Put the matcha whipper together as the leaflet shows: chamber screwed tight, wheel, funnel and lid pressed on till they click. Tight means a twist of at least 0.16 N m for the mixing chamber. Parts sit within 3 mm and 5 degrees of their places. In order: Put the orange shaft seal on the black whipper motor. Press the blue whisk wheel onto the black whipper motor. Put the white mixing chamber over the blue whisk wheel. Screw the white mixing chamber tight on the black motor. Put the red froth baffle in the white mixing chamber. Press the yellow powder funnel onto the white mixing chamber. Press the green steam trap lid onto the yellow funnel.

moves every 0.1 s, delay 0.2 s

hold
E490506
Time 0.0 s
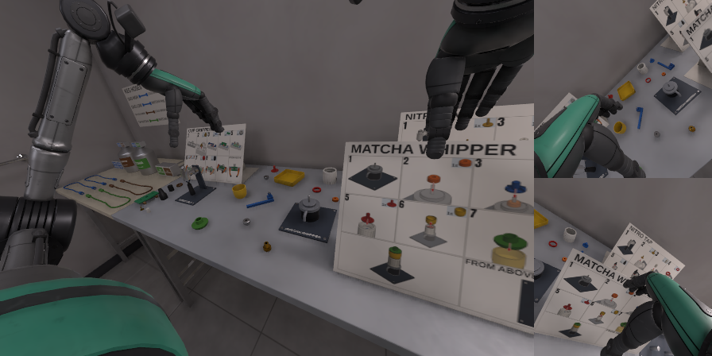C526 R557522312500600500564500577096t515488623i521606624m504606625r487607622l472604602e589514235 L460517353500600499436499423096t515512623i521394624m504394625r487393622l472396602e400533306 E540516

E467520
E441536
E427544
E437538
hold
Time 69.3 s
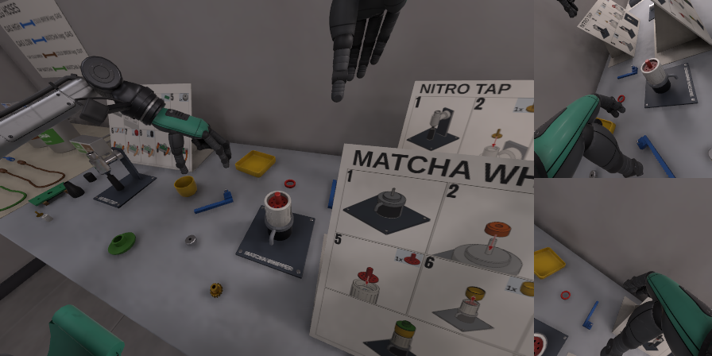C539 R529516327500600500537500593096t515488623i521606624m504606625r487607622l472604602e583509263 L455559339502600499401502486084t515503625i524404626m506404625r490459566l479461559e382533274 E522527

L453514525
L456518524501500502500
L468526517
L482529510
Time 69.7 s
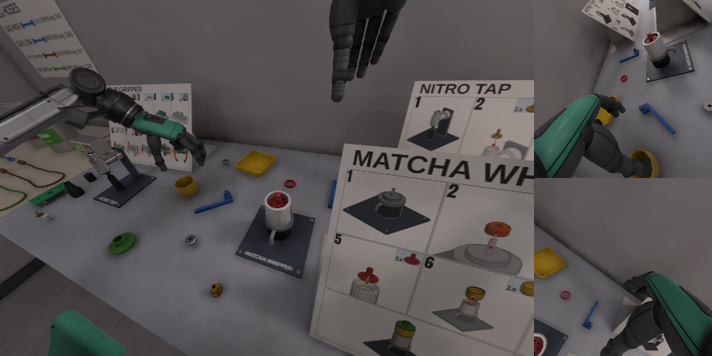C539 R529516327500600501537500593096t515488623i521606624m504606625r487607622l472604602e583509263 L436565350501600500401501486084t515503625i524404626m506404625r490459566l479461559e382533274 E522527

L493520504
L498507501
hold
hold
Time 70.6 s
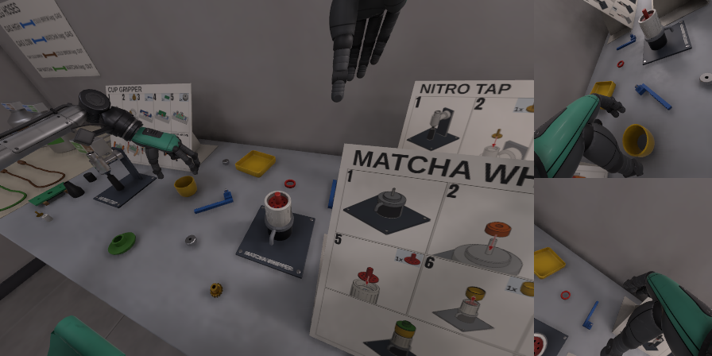C539 R529516327500600500537500593096t515488623i521606624m504606625r487607622l472604602e583509263 L432574353500600500401500486083t515502625i524404626m506405625r490459566l479461559e381534274 E522527

L500522502t500495500i500504500m500505500
L500518501t500492500i500504500m500505500
L500514500t500497500i500504500m500505500
L500507500t500497500i500504500
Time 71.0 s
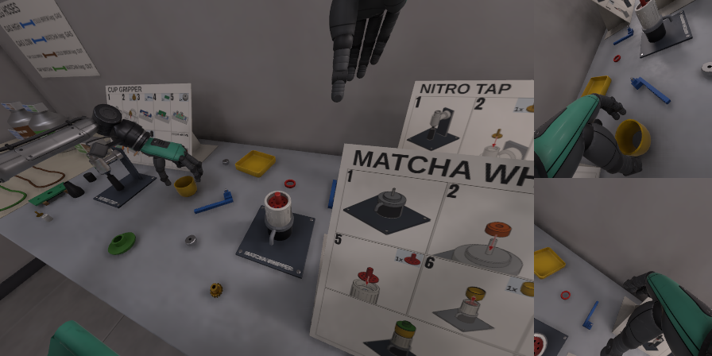C539 R529516327500600500537500593096t515488623i521606624m504606625r487607622l472604602e583509263 L432583354500600500401500486071t515496625i524410626m506412625r490459566l479461559e382534274 E522527

Lt500501500i500499500m500501500
Lt500495500i500502500m500503500r500500499
Lt500500499m500502500r500501500
Lt500497500i500504500m500505500
Lt500497500i500504500m500505500
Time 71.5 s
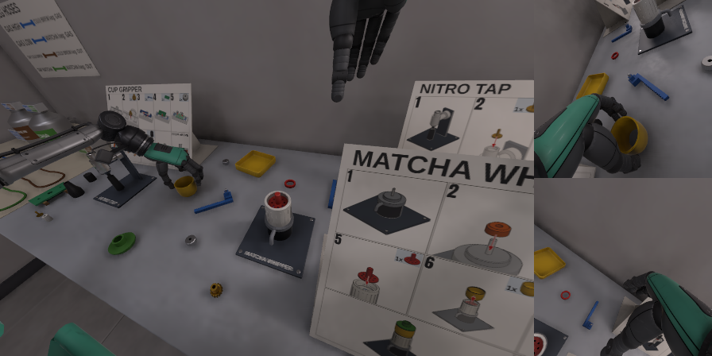C539 R529516327500600500537500593096t515488623i521606624m504606625r487607622l472604602e583509263 L432585354500600500401500486062t515492625i524413626m506416625r490460566l479461559e382534274 E522527

Lt500495500i500504500m500505500
Li500504500m500505500r500499500
Lt500501500i500505500m500501500
Li500505500
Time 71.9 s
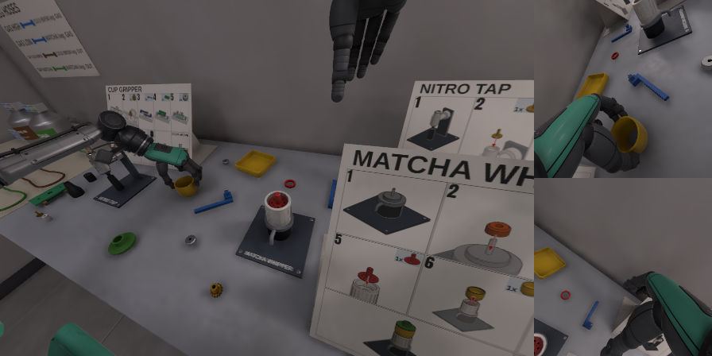C539 R529516327500600500537500593096t515488623i521606624m504606625r487607622l472604602e583509263 L432585354500600500401500486056t515490625i524418626m506420625r490460566l479461560e382534274 E522527

Li500505500
Lt500495500i500502500m500503500
Lt501483498i499505499m500507498r500500498l500500498
Lt502474496i499510498m500511497r500500497
L500497499t502473496i499512498m500512497l501500497
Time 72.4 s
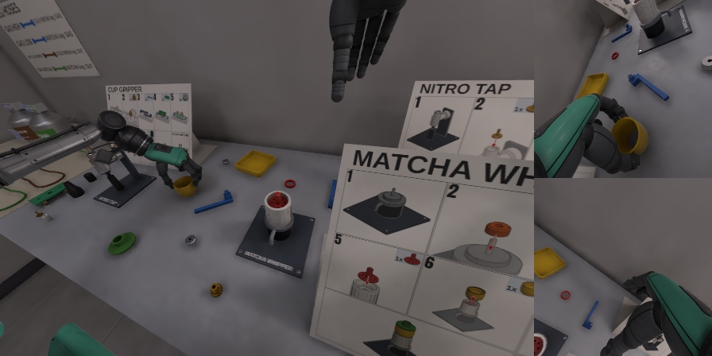C539 R529516327500600500537500593096t515488623i521606624m504606625r487607622l472604602e583509263 L432585354500600500401500486055t515491625i524422626m506422625r490460566l479461560e382534274 E522527

L501486499t501473495i499515497m500515496r500500497
L504473498r500500497l501499497
L515463492
L528460484t502472495i498514498r500500497l500500498
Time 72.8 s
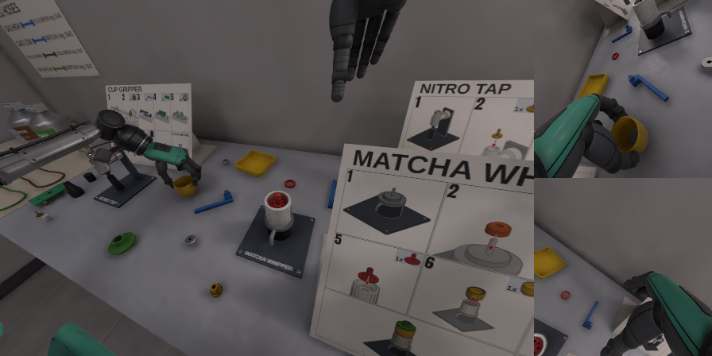C539 R529516327500600500537500593096t515488623i521606624m504606625r487607622l472604602e583509263 L432581354501600500401501486051t515488624i524422625m507423625r490460563l479461556e382534274 E522527

L539464477l500500498
L545471474r500499497l500500498
L548476473
L548478473r500499498l500499498
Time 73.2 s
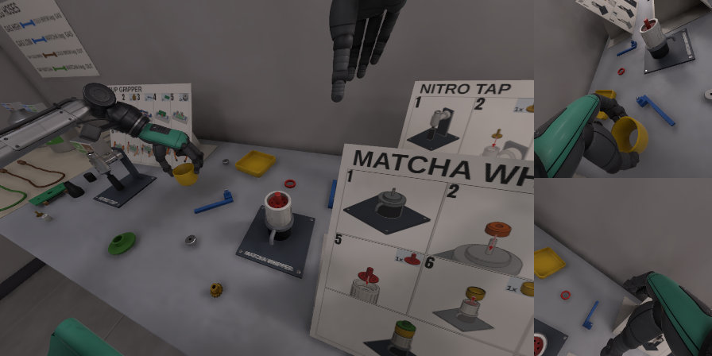C539 R529516327500600500537500593096t515488623i521606624m504606625r487607622l472604602e583509263 L444567347500600501401500486051t515489624i524422625m507423625r490460559l479460553e381533274 E522527

L548477473
L548477472r499499498
L548477472
L548478472
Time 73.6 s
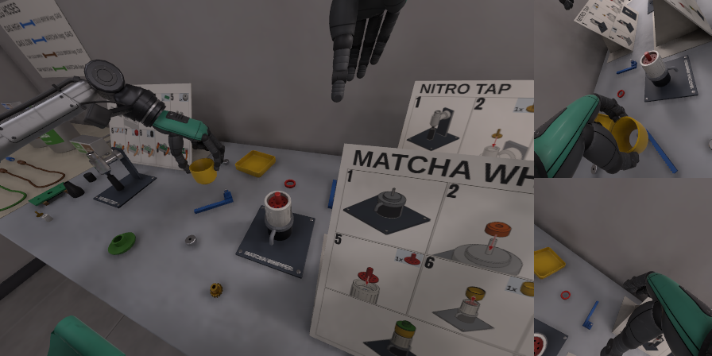C539 R529516327500600500537500593096t515488623i521606624m504606625r487607622l472604602e583509263 L463558336500600501401500486051t515489624i524422625m507423625r490459557l478459551e384532278 E522527

L548477473e516490524
L549477473499500499500e519486527
L549479472
L547486472
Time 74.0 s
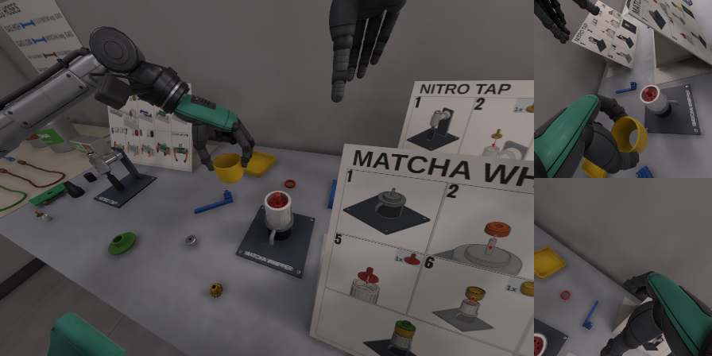C539 R529517327500600500538500593096t515488623i521606624m504606625r487607622l472604602e583509263 L483549325499600500401499486051t515489624i524422625m507423625r490458556l478459551e390529287 E522527

L537500479
L525516485
L512516492
hold
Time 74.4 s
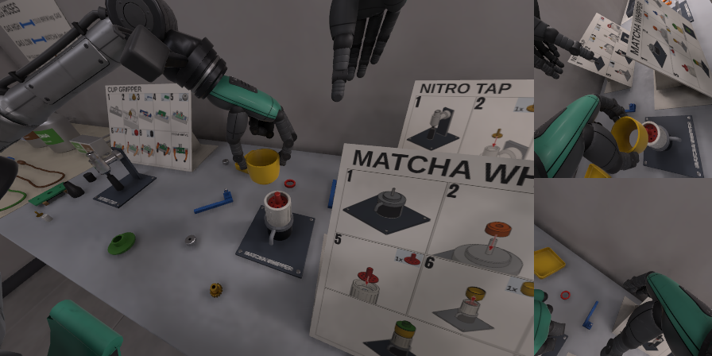C539 R529516327500600500537500593096t515488623i521606624m504606625r487607622l472604602e582509263 L499546314499600500401499486051t515489624i524422625m507423625r490458556l478459551e398525296 E522527

hold
hold
L501502501501500500500
L501505501
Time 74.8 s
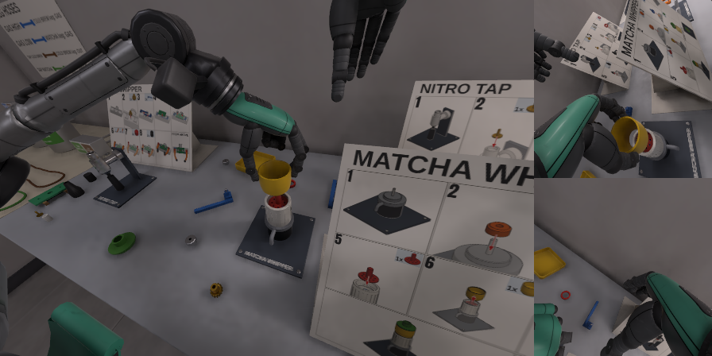C539 R529516327500600500537500593096t515488623i521606624m504606625r487607622l472604602e583509263 L501548313500600500401500486051t515489624i524422625m507423625r490458556l478459551e398526296 E522527

L501509501
L500513500
L500515500
L500515500
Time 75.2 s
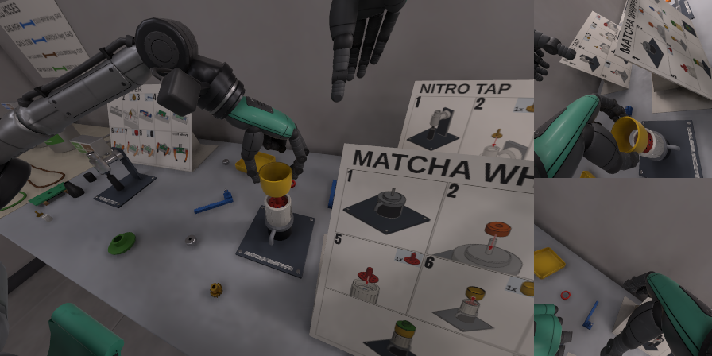C539 R529516327500600500537500593096t515488623i521606624m504606625r487607622l472604602e583509263 L502551314500600501401500486051t515489624i524422625m507423625r490458556l478459551e398527296 E522527

L500511500
L500507500
L500505500
L500506500
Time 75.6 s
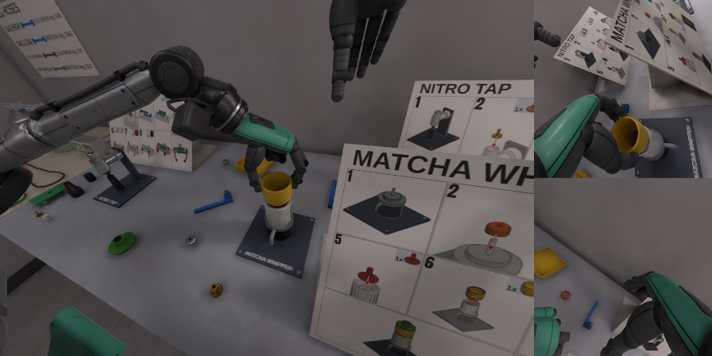C539 R529516327500600500537500593096t515488623i521606624m504606625r487607622l472604602e583509263 L502557313500600501401500486051t515489624i524422625m507423625r490458556l478459551e397529295 E522527

L500509499
L500511499
hold
L500508500500500501500t503472495i499513498m499513497r500499499l500499500
